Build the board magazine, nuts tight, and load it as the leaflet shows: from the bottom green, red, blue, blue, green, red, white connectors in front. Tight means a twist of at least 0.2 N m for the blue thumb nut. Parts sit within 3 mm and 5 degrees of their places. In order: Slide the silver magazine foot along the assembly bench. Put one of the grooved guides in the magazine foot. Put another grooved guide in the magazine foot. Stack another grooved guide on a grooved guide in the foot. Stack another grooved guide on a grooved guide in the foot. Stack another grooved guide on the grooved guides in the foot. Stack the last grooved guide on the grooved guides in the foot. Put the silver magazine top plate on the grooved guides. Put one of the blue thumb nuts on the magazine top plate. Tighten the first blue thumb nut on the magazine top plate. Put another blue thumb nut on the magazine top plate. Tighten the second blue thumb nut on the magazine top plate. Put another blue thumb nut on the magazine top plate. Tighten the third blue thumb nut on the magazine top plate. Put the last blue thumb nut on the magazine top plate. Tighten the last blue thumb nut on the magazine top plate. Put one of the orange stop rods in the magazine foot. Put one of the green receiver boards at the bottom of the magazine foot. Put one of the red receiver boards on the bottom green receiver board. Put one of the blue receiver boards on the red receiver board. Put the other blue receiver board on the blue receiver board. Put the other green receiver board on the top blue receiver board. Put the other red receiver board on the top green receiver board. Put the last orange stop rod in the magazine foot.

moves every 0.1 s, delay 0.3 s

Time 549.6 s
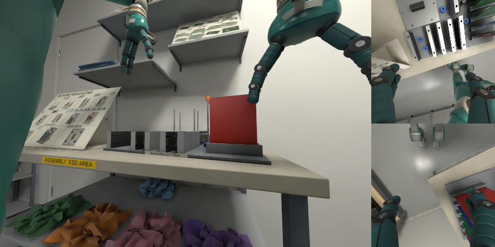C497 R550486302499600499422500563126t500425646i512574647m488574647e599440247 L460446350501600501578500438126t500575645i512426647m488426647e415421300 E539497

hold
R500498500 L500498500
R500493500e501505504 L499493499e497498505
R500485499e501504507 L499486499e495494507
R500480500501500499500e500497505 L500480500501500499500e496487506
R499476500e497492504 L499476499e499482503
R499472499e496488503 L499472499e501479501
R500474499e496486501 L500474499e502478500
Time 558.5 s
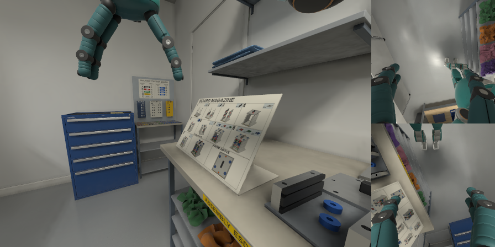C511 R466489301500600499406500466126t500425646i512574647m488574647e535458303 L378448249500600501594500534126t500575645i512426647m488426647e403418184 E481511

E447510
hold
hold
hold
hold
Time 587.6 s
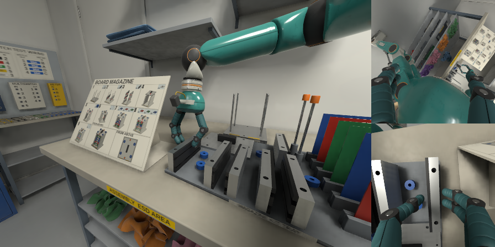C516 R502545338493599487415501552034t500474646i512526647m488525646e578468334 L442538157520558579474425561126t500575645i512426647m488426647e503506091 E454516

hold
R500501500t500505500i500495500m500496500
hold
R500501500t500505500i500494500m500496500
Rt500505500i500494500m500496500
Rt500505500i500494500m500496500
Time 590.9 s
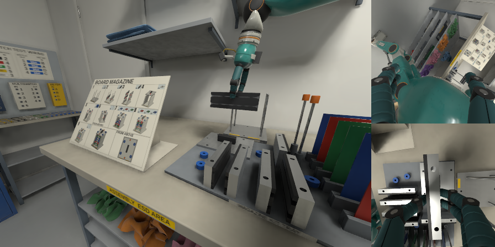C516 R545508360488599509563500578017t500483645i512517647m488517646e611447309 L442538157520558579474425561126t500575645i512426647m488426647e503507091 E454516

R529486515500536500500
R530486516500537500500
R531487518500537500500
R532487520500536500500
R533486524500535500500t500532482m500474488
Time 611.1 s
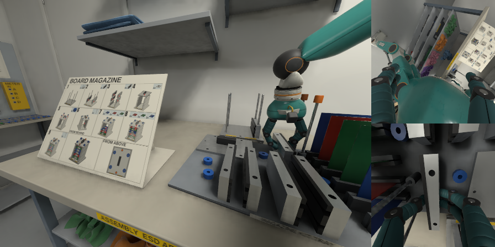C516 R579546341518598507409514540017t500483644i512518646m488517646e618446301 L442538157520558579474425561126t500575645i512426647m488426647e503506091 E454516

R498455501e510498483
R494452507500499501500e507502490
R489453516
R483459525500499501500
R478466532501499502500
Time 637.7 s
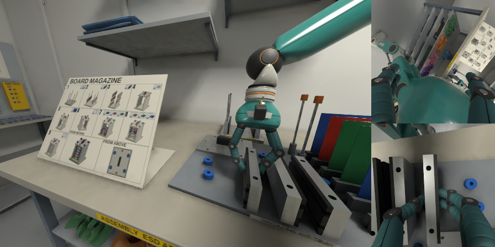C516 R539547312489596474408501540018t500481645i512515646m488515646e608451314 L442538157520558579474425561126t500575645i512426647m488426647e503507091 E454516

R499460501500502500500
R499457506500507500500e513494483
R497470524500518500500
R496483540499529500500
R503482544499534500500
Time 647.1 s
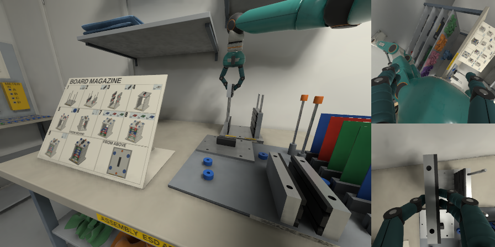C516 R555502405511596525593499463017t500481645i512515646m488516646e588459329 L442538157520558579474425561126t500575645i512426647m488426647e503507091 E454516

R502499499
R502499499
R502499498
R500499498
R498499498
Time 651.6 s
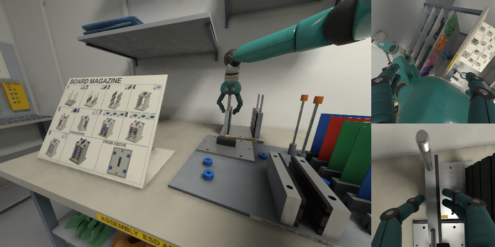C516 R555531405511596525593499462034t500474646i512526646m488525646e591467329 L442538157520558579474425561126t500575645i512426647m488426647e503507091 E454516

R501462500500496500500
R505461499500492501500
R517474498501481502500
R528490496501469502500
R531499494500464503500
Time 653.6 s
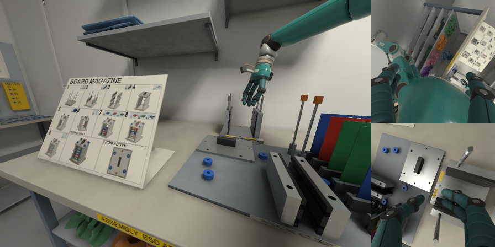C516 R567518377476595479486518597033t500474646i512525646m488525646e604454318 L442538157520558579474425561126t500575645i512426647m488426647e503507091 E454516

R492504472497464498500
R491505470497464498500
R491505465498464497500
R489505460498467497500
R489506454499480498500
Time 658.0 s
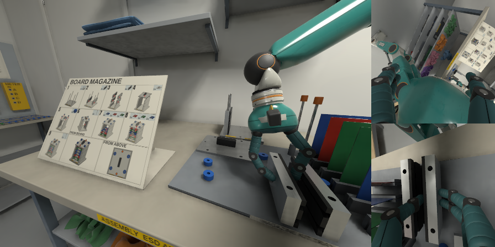C516 R552547306513592464412527538025t500476645i512517647m488519646e607452315 L442539157520558579474425561126t500575645i512426647m488426647e503507091 E454516

Rt500534482i500474487m500474488
Rm500474488
R501500499500500499500i500473487m500473487
Rt500530484
hold
hold
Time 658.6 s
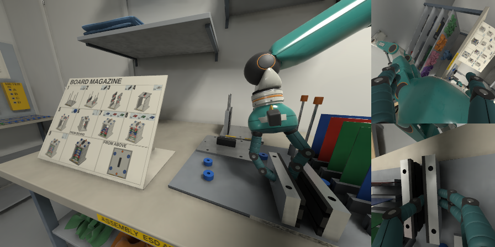C516 R552547306513592464412527538018t500481644i512516646m488517646e607452315 L442539157520558579474425561126t500575645i512426647m488426647e503507091 E454516

R500486500
R500472500
R499461502500502500500
R498456507500506500500
R495459523500515501500
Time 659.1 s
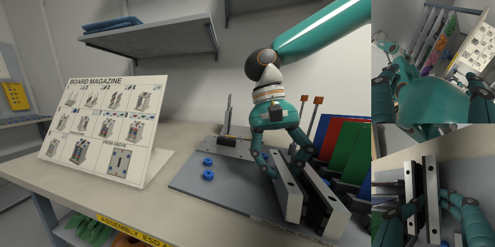C516 R552539306513592464412528538018t500481644i512516646m488517646e608449313 L442538157520558579474425561126t500575645i512426647m488426647e503507091 E454516

R493466538500525501500
R492471543501532501500
R492473541501535502500
R494474539501536502500e504498493
R498476536502536501500
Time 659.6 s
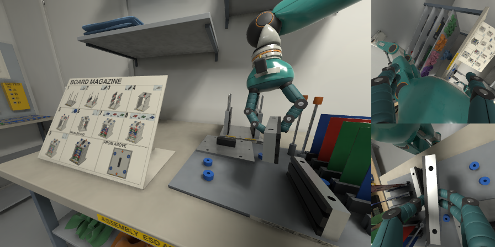C516 R549521320499593463430526567018t500481644i512516646m488517646e610442306 L442539157520558579474425561126t500575645i512426647m488426647e503507091 E454516

R503480534502536500500
R507481531502536501500
R510484530502536501500
R514485529502536500500
R517486528502536499500
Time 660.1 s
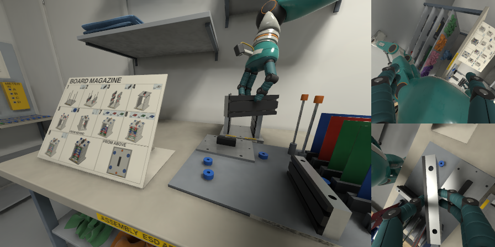C516 R548509341474593475490523597018t500481644i512516646m488517646e613438301 L442538157520558579474425561126t500575645i512426647m488426647e503507091 E454516

R520487528502536499500
R522488527502536500500
R523488527502536499500
R524488528502536499500t500529486i500472486m500472487e501496494
R523488529501536499500e500498498
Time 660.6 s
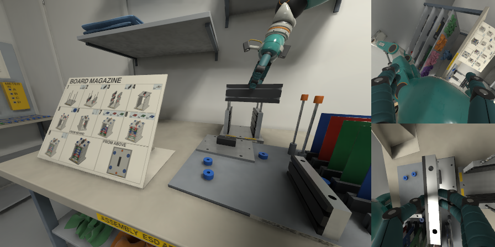C516 R557502357466594500555519581018t500481644i512516646m488517646e613432293 L442538157520558579474425561126t500575645i512426647m488426647e503507091 E454516

R524487530501536499500e494494501
R525487532501537498500
R526485533501537498500
R527485535500536498500
R527488535500534498500
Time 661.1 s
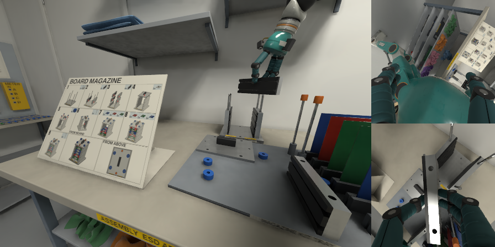C516 R571496375478595523595516528018t500481644i512516646m488517646e611428292 L442538157520558579474425561126t500575645i512426647m488426647e503507091 E454516

R525493533500531498500
R517504522500524499500
R508514510501515499500
R503510503501507499500
hold
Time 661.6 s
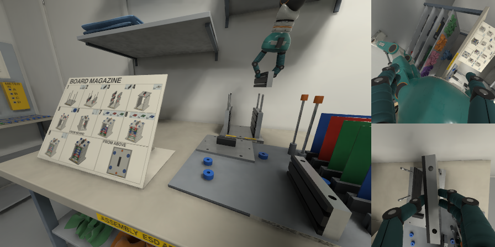C516 R584493392497595530594512469018t500481644i512516646m488517646e605431302 L442538157520558579474425561126t500575645i512426647m488426647e503507091 E454516

hold
R499499500
hold
R500500500
R500501500500501500500
R499503500499501500500
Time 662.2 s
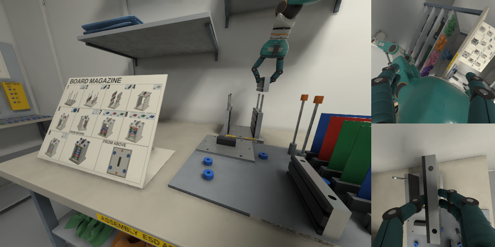C516 R585496394500595531592512463018t500481644i512516646m488517646e604431303 L442538157520558579474425561126t500575645i512426647m488426647e503507091 E454516

R499504500
R499504500499500500500
R500503499
R500503499
R500503499
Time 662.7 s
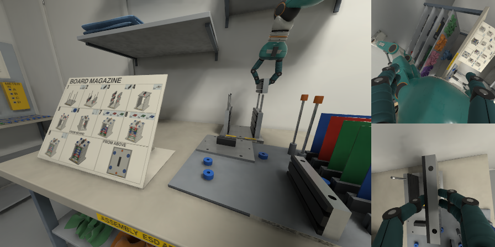C516 R585498394500596529592511462018t500481644i512516646m488517646e604433304 L442538157520558579474425561126t500575645i512426647m488426647e503507091 E454516

R500504500
R500504500
R500504499
R500504499
R500504500
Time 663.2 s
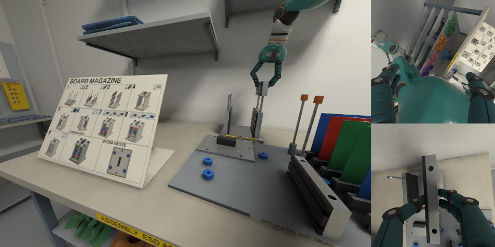C516 R585500394500596529592511462018t500481644i512516646m488517646e604433305 L442538157520558579474425561126t500575645i512426647m488426647e503507091 E454516

R500499500500500500500
hold
Rt500529486i500472485m500472485
hold
hold
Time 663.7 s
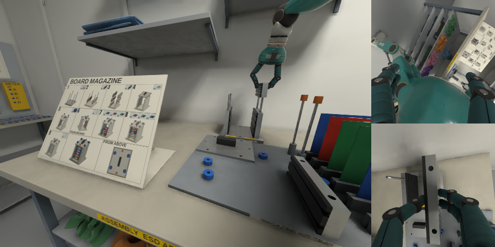C516 R585501394500596529592511462018t500481644i512516646m488517646e604433305 L442538157520558579474425561126t500575645i512426647m488426647e503507091 E454516

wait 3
R501499499
hold
R500499500
R499499500
R498499500
R498499501
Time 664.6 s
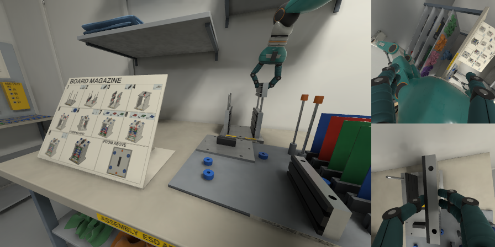C516 R585501394500596529592512462018t500481644i512515646m488517646e604433305 L442538157520558579474425561126t500575645i512426647m488426647e503507091 E454516

hold
R500498500500500500500
R501499500
R502500499
R502499499
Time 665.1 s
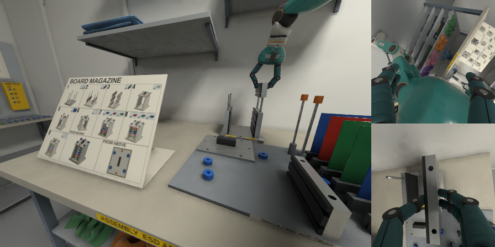C516 R585501394500596529592511462018t500481644i512515646m488517646e604433305 L442538157520558579474425561126t500575645i512426647m488426647e503507091 E454516

R502499499
R501499498
R500500498
R499500499
R498500500
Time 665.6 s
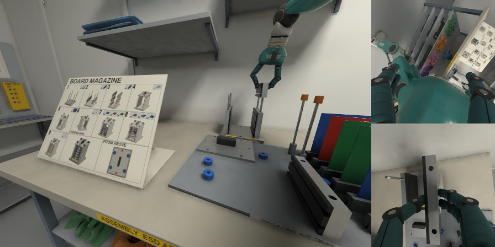C516 R585502394500596529592512462018t500481644i512515646m488516646e604433305 L442538157520558579474425561126t500575645i512426647m488426647e503507091 E454516

hold
R499499500
R500499500
R501499500
hold
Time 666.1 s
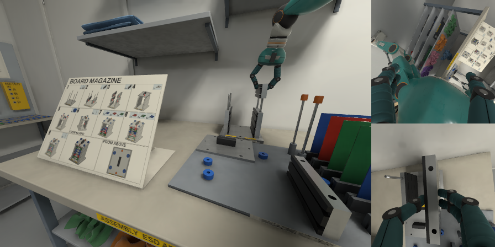C516 R585502394500596529592511462018t500481644i512515646m488516646e604433305 L442538157520558579474425561126t500575645i512426647m488426647e503507091 E454516

hold
R500513500
R499526500500501499500
R500529500
R500523500t500528487m500472485
R499517500
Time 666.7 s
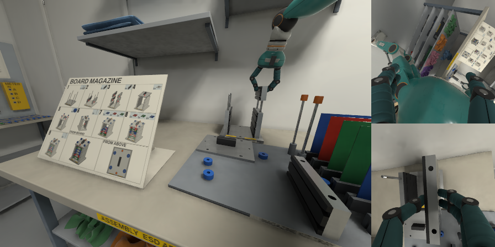C516 R585508394501596529592511461018t500481644i512515646m488516646e604435306 L442538157520558579474425561126t500575645i512426647m488426647e503507091 E454516

R499511500
R499505501
hold
hold
R499500501t500515495i500485494m500485494
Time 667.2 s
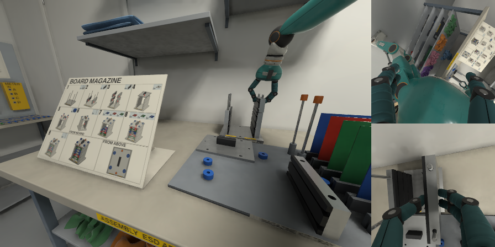C516 R585517394501596529592510461018t500481644i512515646m488516646e605437308 L442538157520558579474425561126t500575645i512426647m488426647e503507091 E454516

R499499501t500501500i500499500m500499500
Rt500498500i500501500m500501500
R499499501t500497500i500502500m500502500
Rt500496499i500503499m500503499
Rt500497500
Rt500499500i500502499m500502499
Rt500501500i500501500m500501500
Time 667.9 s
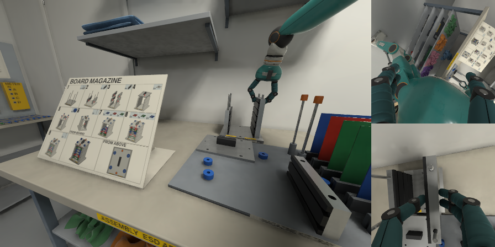C516 R585517394501596529592511461025t500478644i512519647m488520647e605438308 L442538157520558579474425561126t500575645i512426647m488426647e503507091 E454516

Rt500500501i500504500m500503500
R500493499t500499501m500503501
R500480499t500498501i500504501
R496469496t500498501
R490466487
R482469477
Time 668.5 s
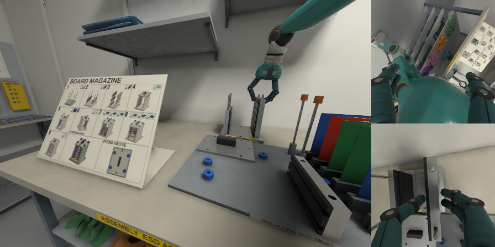C516 R585513394501596529592511461031t500476645i512524646m488524646e604436307 L442538157520558579474425561126t500575645i512426647m488426647e503507091 E454516

R474473469
R470477465498499500500
R470478463496499501500
R470478464493500502500e503493486
R470478464491500503500e508502494
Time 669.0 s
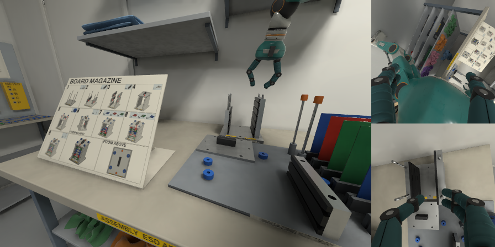C516 R574497380501596529592510462033t500474646i512525647m488524647e603424297 L442538158520558579474425561126t500575645i512426647m488426647e503507091 E454516

R471479465489500504500e508506500
R470478465488499504500
R471483463486499504500
R476491460484499504500
R483504458483499505500
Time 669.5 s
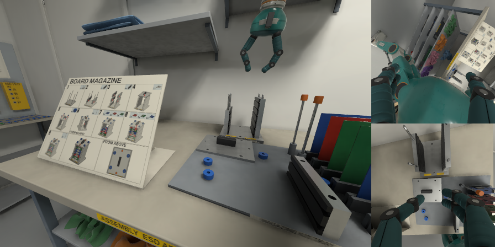C516 R557484360496599513592508461033t500474646i512525647m488524647e604423292 L442538157520558579474425561126t500575645i512426647m488426647e503507091 E454516

R494519459482499505500
R503530462483499505500
R508536467485500504500e513509496
R511539469487500504500e514511497
R512541469488499503500
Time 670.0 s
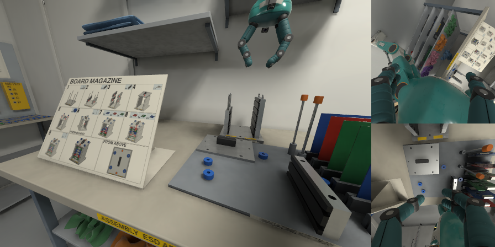C516 R551491335488597480592503460033t500474646i512525647m488524647e607424291 L442538157520558579474425561126t500575645i512426647m488426647e503507091 E454516

R512540469490499502500
R512540468491500502500
R512539468494500502500
R512540468
R512539469
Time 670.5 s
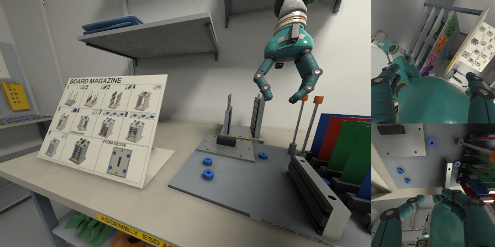C516 R557511319484591462592500460033t500474646i512525647m488524647e611427289 L442538157520558579474425561126t500575645i512426647m488426647e503507091 E454516

R511536471
R508532477
R504528488
R502519496
R501509499
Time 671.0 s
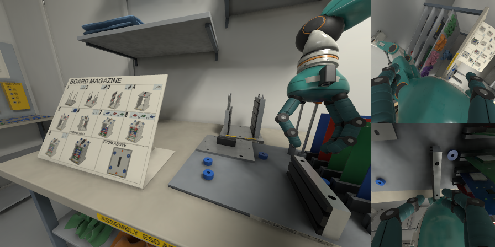C516 R563532303483590460592500461033t500474646i512525647m488524647e611426289 L442538158520558579474425561126t500575645i512426647m488426647e503507091 E454516

hold
hold
hold
R500509501
R499519501
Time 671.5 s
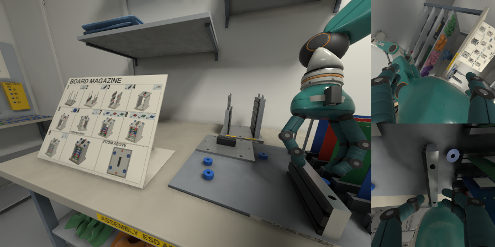C516 R564537301483590460592500460033t500474646i512525647m488524647e611428292 L442538158520558579474425561126t500575645i512426647m488426647e503507091 E454516

R499522501
R500518501
R500510500
hold
hold
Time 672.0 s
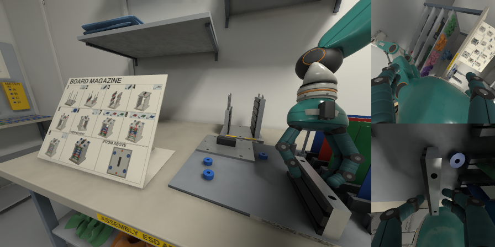C516 R564545302483590460592500461033t500474646i512525647m488524647e610432298 L442538157520558579474425561126t500575645i512426647m488426647e503507091 E454516

R500500500
Rt500505500i500495500m500496500
R500501500i500494500m500495500
R500502500t500505500m500495500
Rt500505500i500494500m500495500
Rt500505500i500494500m500495500
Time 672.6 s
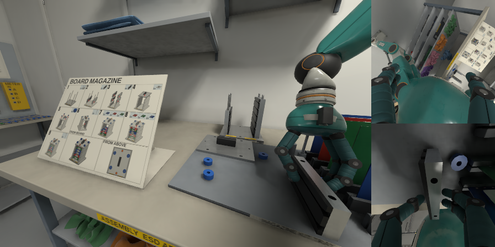C516 R564546302483590460592500461030t500476646i512523647m488523647e610433299 L442538157520558579474425561126t500575645i512426647m488426647e503507091 E454516

Rt500503500i500499500m500495500
Rt500507497i500494498m500495498
Rt500520490i500484493m500485494
Rt500532482i500474488m500476488
Rt500533480i500472486m500474487
Rt500533481i500472487m500473487
R500497500
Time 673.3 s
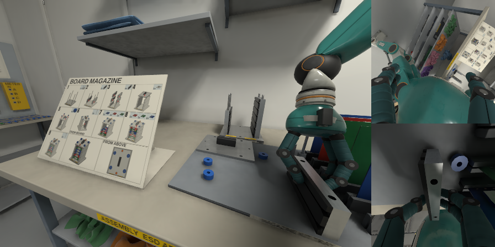C516 R564547302483590460592500461018t500483645i512518647m488518646e610433299 L442538157520558579474425561126t500575645i512426647m488426647e503507091 E454516

R500486500
R499473500
R498461501500498499500e504484473
R495459501500493500500
R484470504500482500500
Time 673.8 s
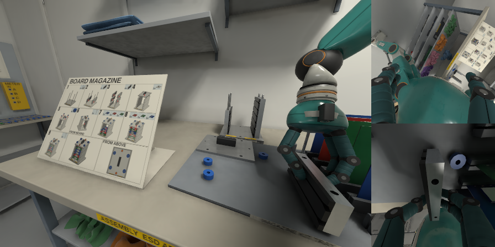C516 R563541302483590460592500461017t500483645i512518646m488517646e610429295 L442538157520558579474425561126t500575645i512426647m488426647e503507091 E454516

R476483509500470500500
R480489518500464500500
R491490524500464500500
R497490525500464500500
R499491523500465500500
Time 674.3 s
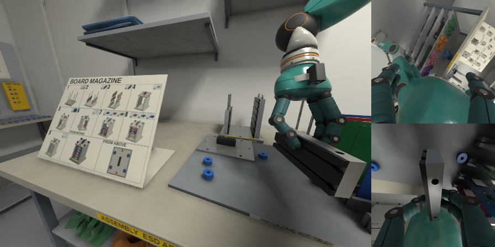C516 R556527306501591458600499501017t500483645i512518646m488517646e610433299 L442538157520558579474425561126t500575645i512426647m488426647e503507091 E454516

R500491523500465499500
R500491522500464499500
R500491522500464500500
R500492521500465500500
R500492520500464499500
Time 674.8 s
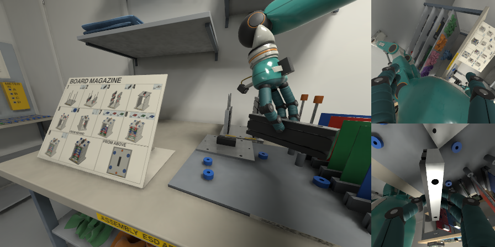C516 R556522319528590468577500564017t500483645i512518646m488517646e606446313 L442538157520558579474425561126t500575645i512426647m488426647e503507091 E454516

R500491520500464499500
R500491520500464500500
R501491520500465500500
R502491520501465500500
R502491521501464500500
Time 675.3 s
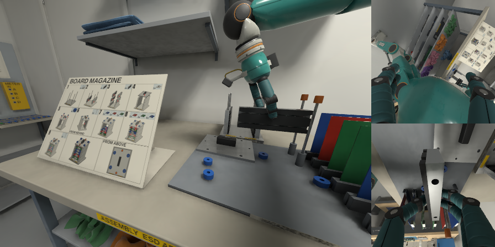C516 R556518332542590492518500598017t500483645i512518646m488517646e603453318 L442538157520558579474425561126t500575645i512426647m488426647e503507091 E454516

R502491521500464500500
R502490522500464499500
R502489524500464499500e509482482
R502489526500464500500e511481478
R503488529500464500500
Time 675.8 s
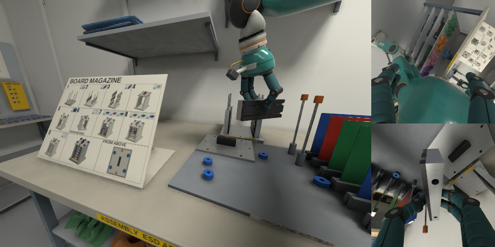C516 R557513344537590521452500588017t500483645i512518646m488517646e606446313 L442538157520558579474425561126t500575645i512426647m488426647e503507091 E454516

R503487532500465500500
R502484539501474500500
R501481546501484500500
R500481550500493500500t500531482
R499481550500498500500
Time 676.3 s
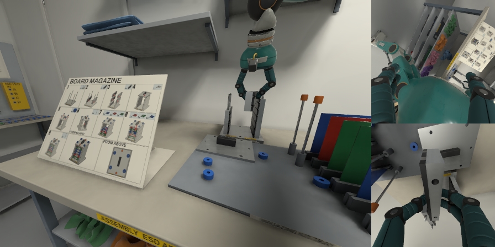C516 R557507363518591539410499543017t500483645i512518646m488517646e610438303 L442538158520558579474425561126t500575645i512426647m488426647e503507091 E454516

R497480550
R496480549
R496481546
R496484542
R497495531
